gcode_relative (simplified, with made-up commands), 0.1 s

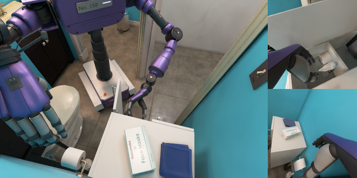R 805 -461 645, 0 0 -100, 100 0 0, 168, tips 26 -18 216, 37 182 218, 7 183 219, -22 184 213, -49 181 180. L 861 -58 194, 88 -34 -34, 37 93 0, 57, tips 26 -40 218, 36 -123 220, 7 -123 219, -22 -124 213, -48 -128 191. Camera 1173 -318 1186, -47 32 -82, 52 86 3

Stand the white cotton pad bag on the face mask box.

T2 G91 G1 X6.4 Y-3.2 Z-2.7 A0.0 B0.0 C0.0 S57.4
